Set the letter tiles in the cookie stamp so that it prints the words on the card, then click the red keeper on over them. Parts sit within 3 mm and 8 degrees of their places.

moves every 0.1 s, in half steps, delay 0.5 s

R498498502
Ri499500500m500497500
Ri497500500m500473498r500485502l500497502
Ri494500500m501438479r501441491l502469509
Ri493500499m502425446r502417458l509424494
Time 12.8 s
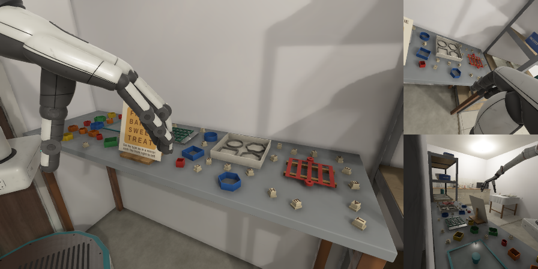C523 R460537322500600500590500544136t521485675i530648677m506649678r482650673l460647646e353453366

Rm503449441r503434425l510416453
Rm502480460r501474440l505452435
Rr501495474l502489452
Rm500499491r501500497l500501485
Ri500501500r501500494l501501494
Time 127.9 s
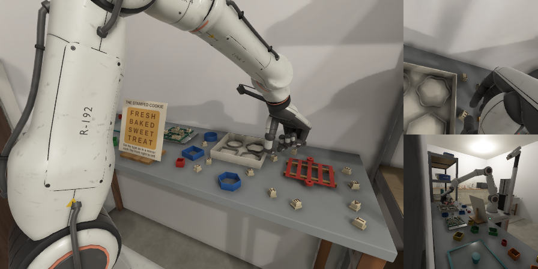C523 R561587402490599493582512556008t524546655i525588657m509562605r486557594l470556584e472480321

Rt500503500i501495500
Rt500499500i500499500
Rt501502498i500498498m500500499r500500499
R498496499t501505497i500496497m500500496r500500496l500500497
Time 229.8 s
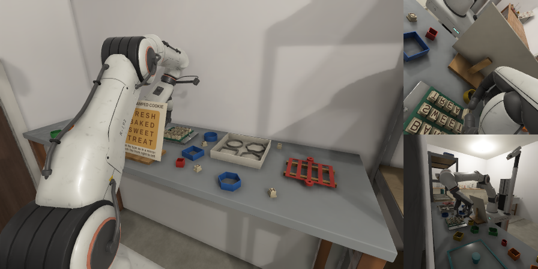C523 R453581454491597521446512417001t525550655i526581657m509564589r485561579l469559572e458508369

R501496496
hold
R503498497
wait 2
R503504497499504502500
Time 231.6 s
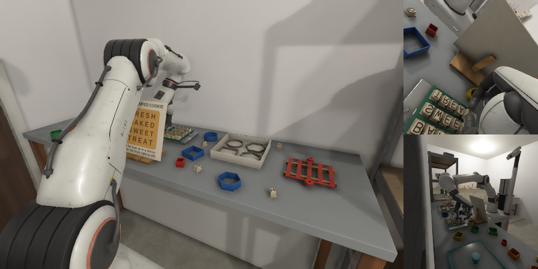C523 R453585454489597520444510418001t525550655i526581657m509564589r485561579l469559572e459508369

hold
R500498497500500500500
hold
Rt501506498i500494497
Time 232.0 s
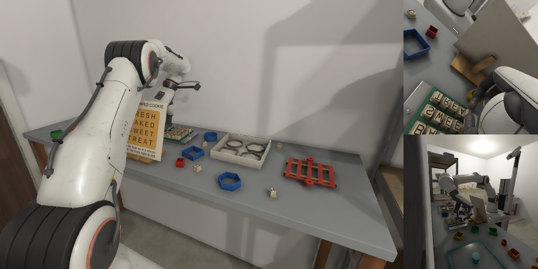C523 R454586454491599514444507418001t524550655i526581657m509564589r485561579l469559572e459514374

Rt500502499i500498499
R500496497500498500500t500499500i500501500
Rt500499500
R500494497500498500500
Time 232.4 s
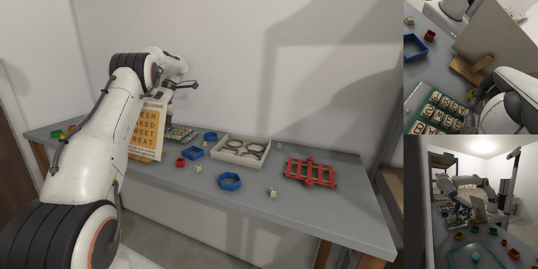C523 R454586454493599511444505417001t524550655i526581657m509564589r485561579l469559572e458516375

R502478494500500500500t500496500i499505500m500498506r500498505l501497503
R510460488501504498500i499506500m500497510l500498504
R546460473503510497500t500498500m500497511r500498509l501498508
R581474456501512496500m499500509l501499506
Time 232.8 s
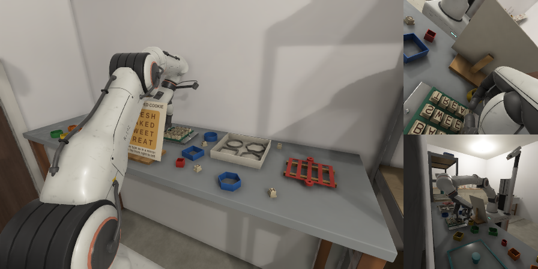C523 R453586454493599511445505417002t524549655i526581657m509564589r485561579l469559572e458516375

R604486441500506494500m499501506r500501505l501500502
R605492437500498494500r500500503l500500502
R608496431500486494500m500501502r500500503l500500502
R605498428500476494500r500499502l501499504
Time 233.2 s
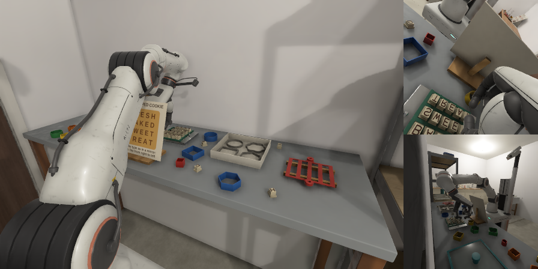C523 R455581452494599512443506418007t524546655i525587657m509561597r486559584l469557576e460511372

R603498424497468495500m500500501r500499502l501500502
R598498423497464495500l501500501
R597498419497458495500
R594498419495454493500
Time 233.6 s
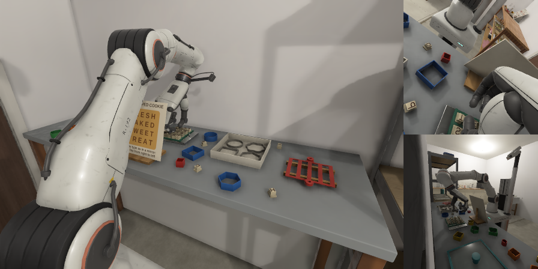C523 R477578440498599513442510419008t524546655i525588657m508562604r486559591l469556582e467501362

R591498417494450495500
R589498416494446495500
R585498415495444493500
R578498417495442493500
